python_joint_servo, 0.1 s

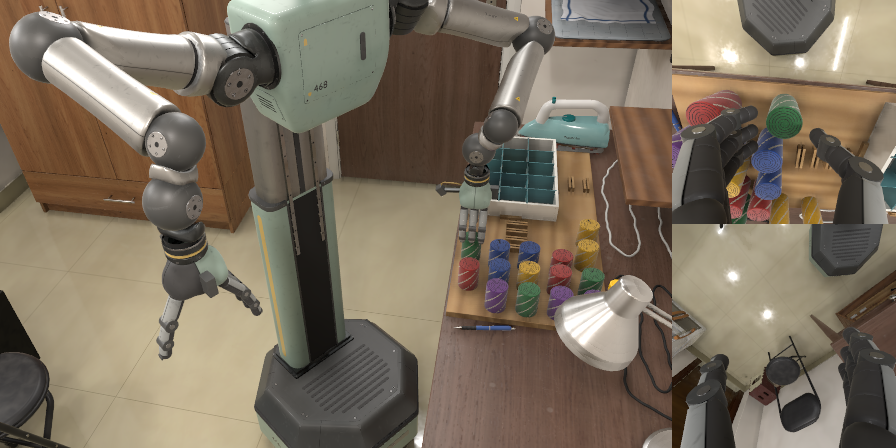R joints -11 119 2 106 -72 24 23, 420 -524 1187, 0 0 -100, 0 100 0, 126, tips 0 -75 145, 23 74 147, 0 74 147, -23 74 147. L joints 56 58 -97 123 -68 -34 95, 314 252 877, 1 0 -100, -59 81 0, 59, tips 0 39 145, 23 -38 147, 0 -38 146, -23 -38 147. Torso joints 885. Base. Camera 1081 -757 1880, -63 47 -61, 64 76 -7
right.servo_j([-0.201, 2.073, 0.043, 1.843, -1.254, 0.424, 0.403])
right.gripper.move(0.126)
right.move_thumb(0.000, -0.075, 0.145)
right.move_index(0.023, 0.074, 0.147)
right.move_middle(0.000, 0.074, 0.147)
right.move_ring(-0.023, 0.074, 0.147)
left.servo_j([0.980, 1.013, -1.686, 2.148, -1.183, -0.597, 1.663])
left.gripper.move(0.059)
left.move_thumb(0.000, 0.039, 0.145)
left.move_index(0.023, -0.038, 0.147)
left.move_middle(0.000, -0.038, 0.146)
left.move_ring(-0.023, -0.038, 0.147)
torso.move(0.885)
base.move(0.000, 0.000, 0.000)

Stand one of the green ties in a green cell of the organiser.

right.servo_j([-0.200, 2.073, 0.042, 1.844, -1.254, 0.424, 0.404])
left.servo_j([0.977, 1.014, -1.686, 2.144, -1.178, -0.598, 1.656])
left.gripper.move(0.060)
left.move_thumb(0.000, 0.040, 0.145)
left.move_index(0.023, -0.039, 0.146)
left.move_middle(0.000, -0.038, 0.147)
